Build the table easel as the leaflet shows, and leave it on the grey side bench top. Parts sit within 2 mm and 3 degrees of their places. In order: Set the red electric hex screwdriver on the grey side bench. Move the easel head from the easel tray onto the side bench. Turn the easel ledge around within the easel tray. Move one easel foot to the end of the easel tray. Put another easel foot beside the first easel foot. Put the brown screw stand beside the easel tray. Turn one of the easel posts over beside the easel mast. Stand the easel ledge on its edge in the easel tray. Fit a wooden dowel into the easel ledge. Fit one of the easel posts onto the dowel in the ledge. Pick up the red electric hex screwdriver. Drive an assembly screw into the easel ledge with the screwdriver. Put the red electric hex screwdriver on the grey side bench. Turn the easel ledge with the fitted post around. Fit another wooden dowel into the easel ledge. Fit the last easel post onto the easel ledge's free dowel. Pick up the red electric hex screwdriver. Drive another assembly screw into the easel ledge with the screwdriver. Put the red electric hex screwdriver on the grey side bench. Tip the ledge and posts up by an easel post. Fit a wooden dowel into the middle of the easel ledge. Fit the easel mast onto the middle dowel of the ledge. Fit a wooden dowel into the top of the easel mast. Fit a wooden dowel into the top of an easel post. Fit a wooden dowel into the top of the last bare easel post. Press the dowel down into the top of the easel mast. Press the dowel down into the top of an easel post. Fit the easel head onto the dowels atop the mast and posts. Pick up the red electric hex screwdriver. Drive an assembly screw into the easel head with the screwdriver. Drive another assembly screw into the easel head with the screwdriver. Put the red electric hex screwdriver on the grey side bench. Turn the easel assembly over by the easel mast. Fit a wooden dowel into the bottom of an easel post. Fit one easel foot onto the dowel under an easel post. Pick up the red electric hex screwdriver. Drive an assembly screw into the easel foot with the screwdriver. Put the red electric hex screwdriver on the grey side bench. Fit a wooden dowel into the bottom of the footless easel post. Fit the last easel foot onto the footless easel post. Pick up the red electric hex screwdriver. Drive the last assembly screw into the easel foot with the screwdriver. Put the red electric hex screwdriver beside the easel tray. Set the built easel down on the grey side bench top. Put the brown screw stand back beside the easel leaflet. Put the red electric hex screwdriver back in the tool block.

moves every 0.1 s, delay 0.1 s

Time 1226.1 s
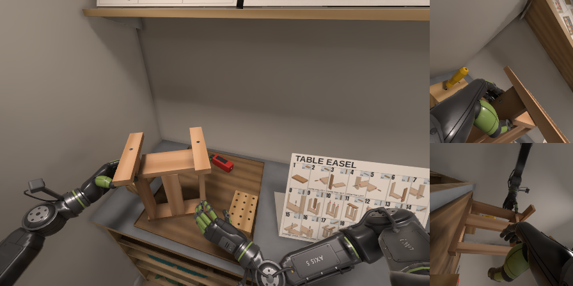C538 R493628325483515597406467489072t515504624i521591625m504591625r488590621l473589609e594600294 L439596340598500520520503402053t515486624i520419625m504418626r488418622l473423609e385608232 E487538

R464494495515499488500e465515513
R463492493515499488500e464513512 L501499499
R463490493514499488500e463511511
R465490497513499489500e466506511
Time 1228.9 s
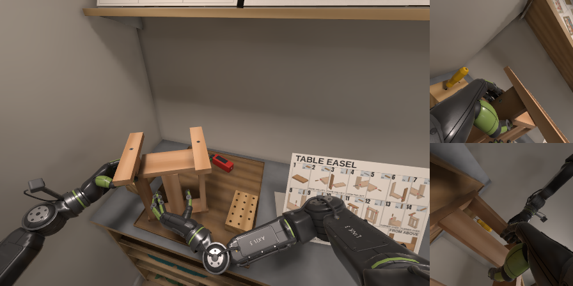C538 R465619336483486598401499483072t515504624i521591625m504591625r487590621l473589609e569602306 L439596340598500520520503402053t515486624i521418625m504418626r488418622l473423609e385608232 E487538

R497496521500500500500e498492506
R498496519e498493506
R499497516
R499497511
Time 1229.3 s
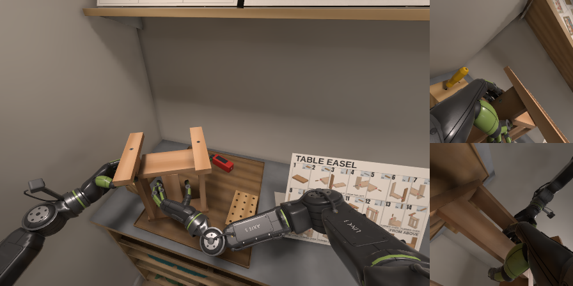C538 R463618345484486598401499483072t515504624i521591625m504591625r487590621l473589609e568599308 L439596340598500520520503402053t515486624i521418625m504418626r488418622l473423609e385608232 E487538

R500498506
R501498502
Rl499504499
R501499500l499505498
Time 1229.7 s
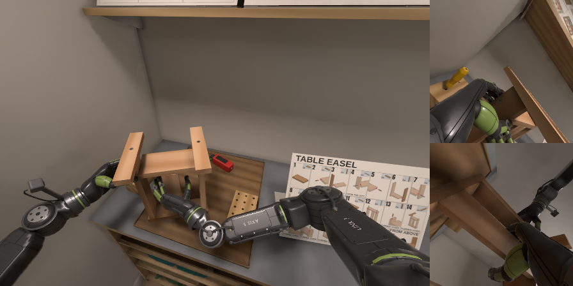C538 R463617347483486598401499483072t515504624i521591625m504591625r487590621l473589609e568599308 L439596340598500520520503402053t515486624i521418625m504418626r488418622l473423609e385608232 E487538

Rt500506500i500494500m500495500r500495500l499502499
Rl499500500
Rt500506500i500494500m500495500r500495500
Rt500505500i500494500m500495500r500495500l500501500
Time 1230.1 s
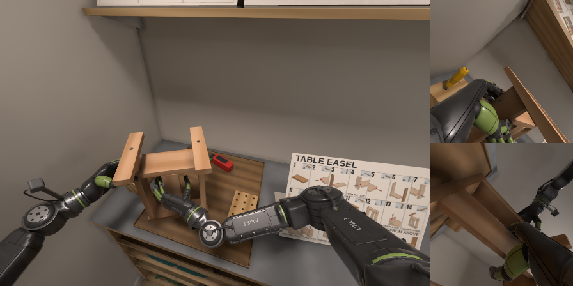C538 R463617347484486598401499483062t515508624i521585625m504586625r488586621l473589609e567599308 L439596340598500520520503402053t515486624i521418625m504418626r488418622l473423609e385608232 E487538

Rt500505500i500495500m500495500r500495500
Rt500504500i500495500m500495500r500495500
Rt500504500i500495500m500495500r500495500
Rt500504500i500495500m500495500r500495500
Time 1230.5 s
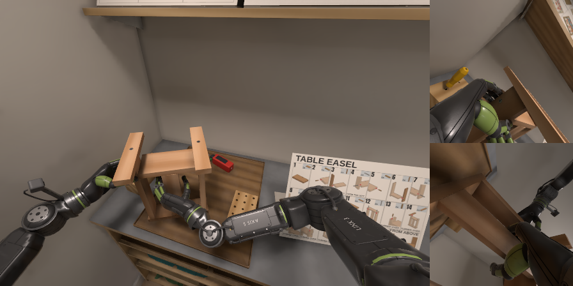C538 R463617347484486598401499483050t515514624i521579625m504580626r488580621l473590609e567599308 L439596340598500520520503402053t515486624i521418625m504418626r488418622l473423609e385608232 E487538

Rt500504500i500495500m500495500r500495500
Rt499503500i500495500m500495500r500495500
Rt499503500i500496500m500495500r500495500
Rt500503500i500496500m500495500r500495500
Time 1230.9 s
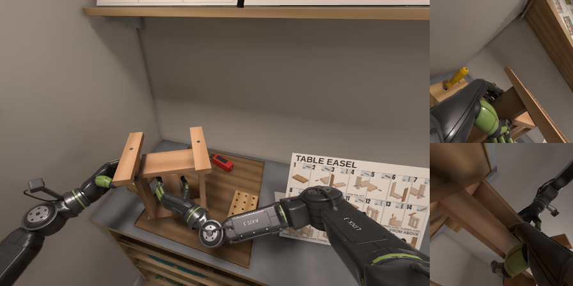C538 R463617347484486598401499483039t515518624i521572625m504573625r488573621l473590609e567599308 L439596340598500520520503402053t515486624i521418625m504418626r488418622l473423609e385608232 E487538

Rt500504500i500496500m500495500r500495500
Ri500496500m500495500r500495500
Rt500504500i500499500m500495500r500495500
Rt500504500i500502500m500495500r500495500
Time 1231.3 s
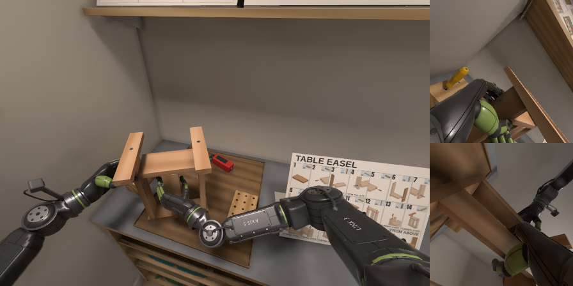C538 R463617347484486598401499483030t515522624i521568625m504567626r488567621l473590609e567599308 L439596340598500520520503402053t515486624i521418625m504418626r488418622l473423609e385608232 E487538

Rt500504500i500502500m500494500r500495500
Rt500504500m500494500r500495500
Rt500504500m500494500r500495500
Rt500499500m500494500r499500500
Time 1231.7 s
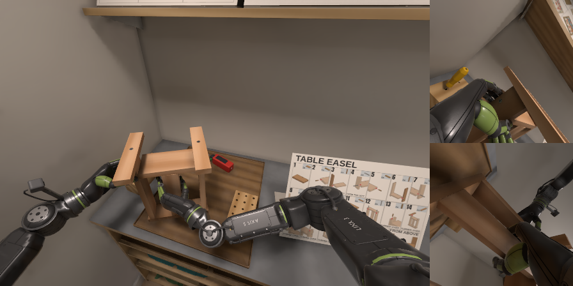C538 R463617347484486598401499483023t515527624i521570625m504560626r488561622l473590609e567599308 L439596340598500520520503402053t515486624i521418625m504418626r488418622l473423609e385608232 E487538

Rm500494500r500501500
Rm500494500
Rt500504499i500499500m500499499r500499500
Rt501511498i500495499m500499498r500498499l500499500
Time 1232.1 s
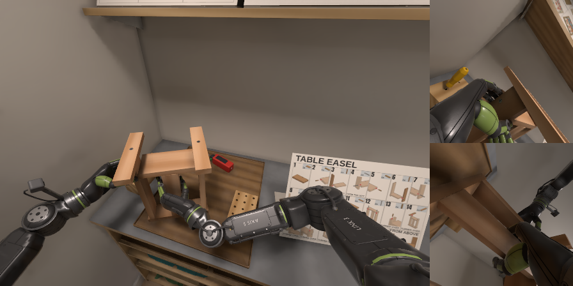C538 R463617347484486598401499483021t515525624i521570625m504554626r488562622l473590609e567599308 L439596340598500520520503402053t515486624i521418625m504418626r488418622l473423609e385608232 E487538

Rt501516496i500492498m500497497r500497499
Rt501514496i500493498r500497499l500499500
Rm500496499r500497499l500498501
Rr500496499
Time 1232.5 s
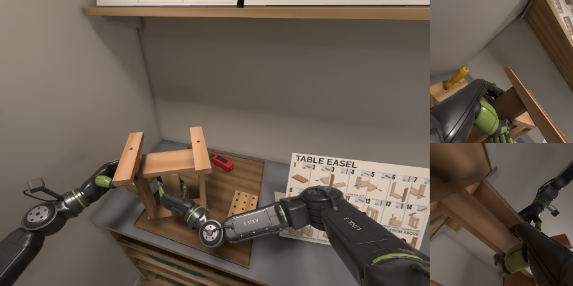C538 R463617347484486598401499483010t516533622i521564624m504552624r487561621l472589609e567598308 L439596340598500520520503402053t515487624i521419625m504418626r488418622l473423609e385608232 E487538

Rl500499500
Rt500510498l501501500
hold
Rt500514496i500496500m501497498r501497499l500502499 Lt503457486i500525495m501514497r500506499
Rt502529488i499489497m501493496r501495498l500501500 Lt500482497i500510499m500505499r500502500
Rt505540479i499482494m501490495r501493498l500499500 Lt500501500i500499500m500499500r500499500l500499500
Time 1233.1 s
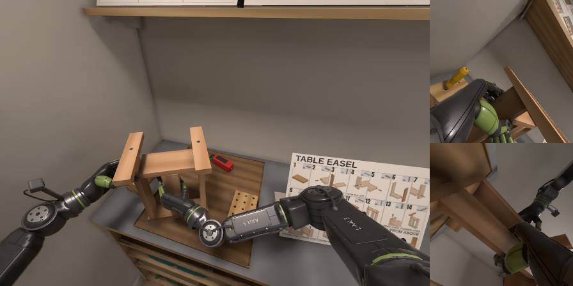C538 R463617347483486598401500483010t516532623i521563624m504551623r488559621l472589609e567598308 L439596340598500520520503402054t515487624i521418625m504418626r488418622l473423609e385608232 E487538

Ri499483493 Lt500503500i499497500m500497500r500497500l500497500
Rt504535482i500485495m500493497r500494498l500498501 Lt500504500i499495500m500495500r500495500l500494500
Ri500488496r500493497l500498500 Lt500515499i500485500m500486500r500486500l500485498
Rl501499500 Lt500516499i500488500m500489500r500489500l500486498
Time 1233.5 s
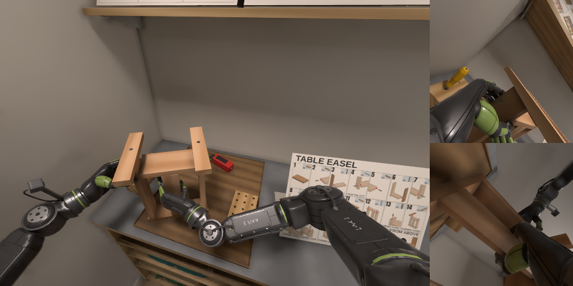C538 R463617347483486598401499483002t516537620i521558621m504549622r488558620l472587610e568598308 L439596339598500520520503402064t515492624i520414626m504414626r488413622l473417609e385608231 E487538

Lt500508500i501497500m500496500r500496499
Rr501496499l500499500 Lt500499501
Lt500495501i500502500r500501500
hold
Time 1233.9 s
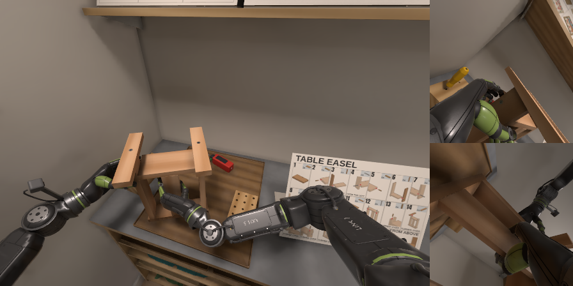C538 R463617347483486598401499483002t516537620i521558621m504548622r488557620l472585610e568598308 L439596340598500520520503402082t515503624i521407626m504406626r488406621l473405607e385608232 E487538

hold
hold
L491499497
L482500493
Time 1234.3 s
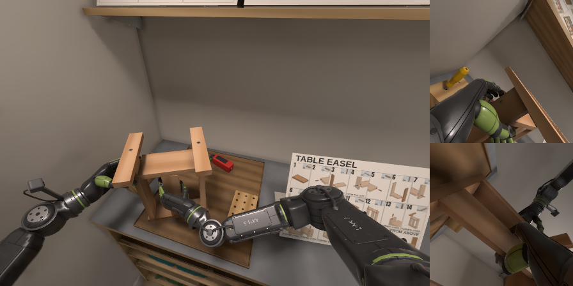C538 R463617347483486598401499483002t516537620i521558621m504548622r488557620l472585610e568598308 L437596339598500520520503402079t515500625i521407626m504406626r488406622l473405607e384608231 E487538

Rt503534483r500494498l500499500 L480505488501498502500
L481511483501495504500
L481518474501492507500
L480524467501491509500
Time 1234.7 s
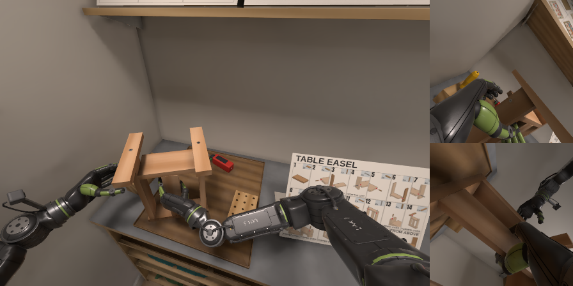C538 R463617347483486598401499483002t515537620i521558621m504548622r488557620l472584610e568598308 L428601332596505527527506404079t515500625i521407626m504406626r488406622l473405607e383608220 E487538

L482526461501491512500
L486524458502493514500
L498518462502501513500e503492465
L510511467502510511500e501493480
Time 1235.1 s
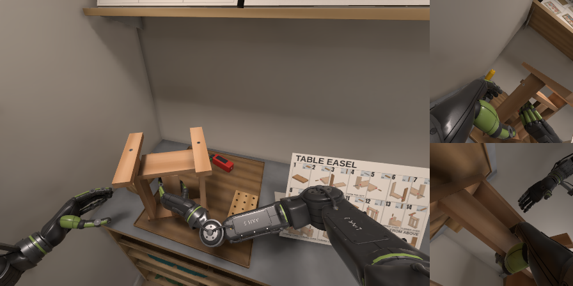C538 R463618348483486598401499483002t515537620i521558621m504548622r488557620l472584610e568598309 L422613316591522535533514407079t515500625i521407626m504406626r488406622l473405607e384605201 E487538

L518505473502516509500e499495492
Ri499489497m501495498r501494498l500499500 L522503476502518508500e497496499
L523501477502518507500e495495502
L523501477502518507500e494494503
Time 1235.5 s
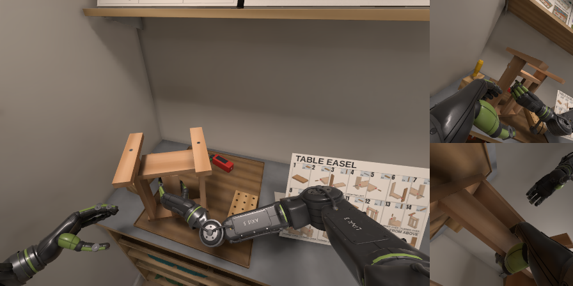C538 R463618348483486598401499483002t515537620i520559622m504549622r488557620l472583610e568598308 L430616304593533513507519402079t515500625i521407626m504406626r488406622l473405607e383603199 E487538

L522501476502518507500
L519501475502518506500
L515501473502518505500
L512501472502518505500
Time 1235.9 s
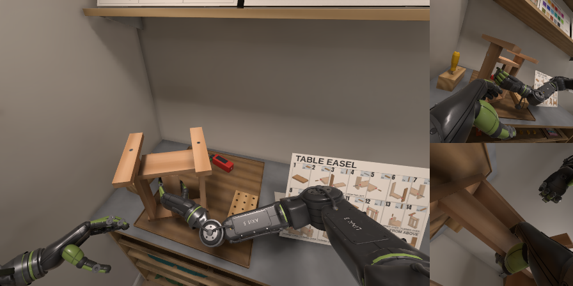C538 R463618348483486598401499483002t515537620i520559622m504549622r488557620l472582610e568598308 L438617292590542489479522405079t515500625i521407626m504406626r488406622l473405607e381600200 E487538

L510501471502519505500
L509501470502519505500
L508501470502518505500
L508502471502517504500e493491504
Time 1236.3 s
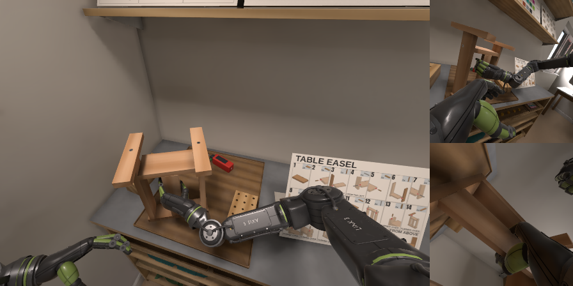C538 R463618348483486598401499483002t515537620i520559622m504549622r488557620l472582610e568598308 L441618279580549467452522415079t515500625i521407626m504406626r488406622l473405607e378598201 E487538

L507501475502515504500e494492504
L506500481502512503500
L505500487501508502500
Rt503533483m500496498r501493497 L503500492500505501500
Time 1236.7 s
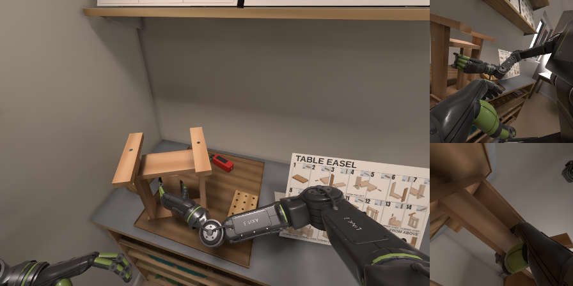C538 R463618348483486598401499483002t515537620i520559622m504549622r488557620l472582610e568598309 L443620270571554454436522426079t515500625i521407626m504406626r488406622l473405607e377595202 E487538

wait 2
L501499499
hold
R501497499
R501490499
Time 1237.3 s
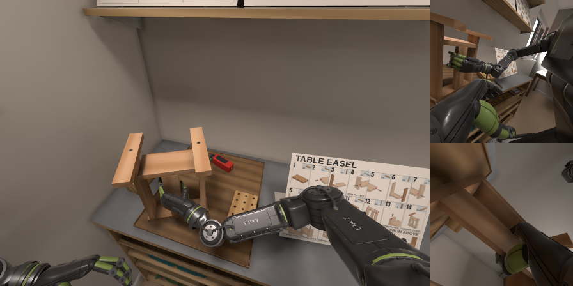C538 R463618348483486598401499483002t515537620i520559622m504548622r488556619l472582610e568598309 L443620269570554453435521427079t515500625i521407626m504406626r488406622l473405607e377595202 E487538

R501483499499501501500
R501479500495503501500
R503481501489505499500t500524489i500488496
R502486500485506499500
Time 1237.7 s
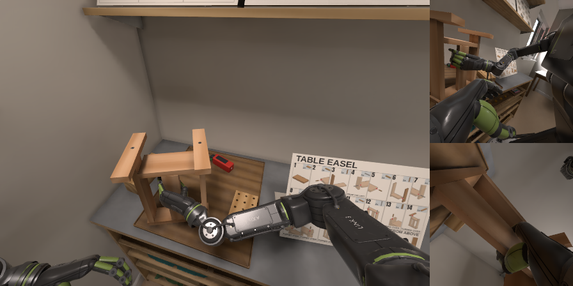C538 R463613347486492599401499485000t517544617i520558621m504547621r489552617l472583610e568596310 L443620269570554453435521427079t515500625i521407626m504406626r488406622l473405607e377595202 E487538

R502492499482506499500e493488508
R502494499481506499500e492486509
R502493499482507499500e492488508
R502494498482507500500e491490506
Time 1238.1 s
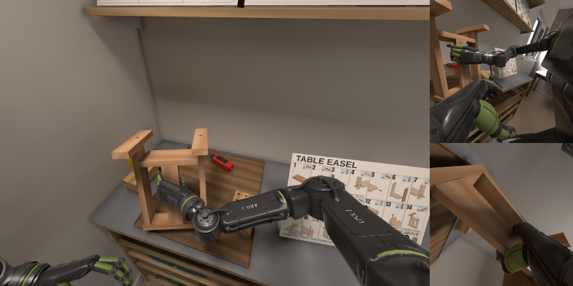C538 R464612347495518598400498495000t517543618i520557621m504547621r489552617l472583610e566591313 L443620269570554453435521427079t515500625i521407626m504406626r488406622l473405607e377595202 E487538

R502493497481507501500e492490506
R503491497481507501500e493490506
R503492496482507501500e493490506
R502490497482507502500t499524489e493489506
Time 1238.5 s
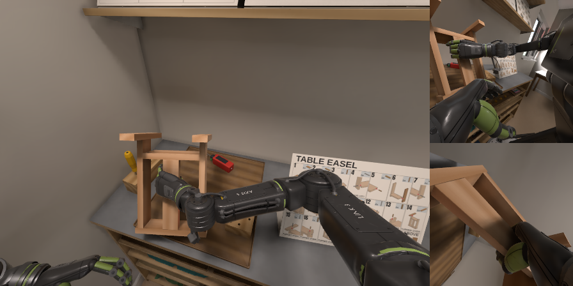C538 R465612346504543590400498506000t517542618i520557621m504547621r489552617l472583610e562588315 L443620269570554453435521427079t515500625i521407626m504406626r488406622l473405607e377595202 E487538

R502490496482507502500e493491505
R503489496482507503500e494492504
R503489496482507504500e495493503
R502487496482508504500e493494503
